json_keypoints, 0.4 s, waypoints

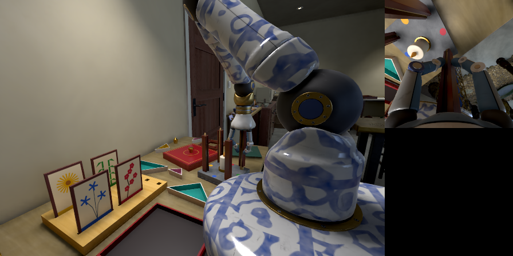R 249 -328 114, -1 -1 -100, -95 -30 1, 17, tips 0 -17 146, 12 7 146, -16 9 147. Base. Camera 93 342 364, 49 -84 -23, -87 -49 -3
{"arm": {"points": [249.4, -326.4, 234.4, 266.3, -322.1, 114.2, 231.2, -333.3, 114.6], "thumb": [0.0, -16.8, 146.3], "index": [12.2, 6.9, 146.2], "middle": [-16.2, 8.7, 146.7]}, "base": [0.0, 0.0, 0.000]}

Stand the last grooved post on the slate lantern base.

{"arm": {"points": [250.4, -325.8, 208.7, 259.2, -323.5, 88.5, 238.3, -330.4, 88.9], "thumb": [-1.0, -7.8, 142.3], "index": [2.1, 1.7, 140.0], "middle": [-3.2, 1.6, 140.7]}}
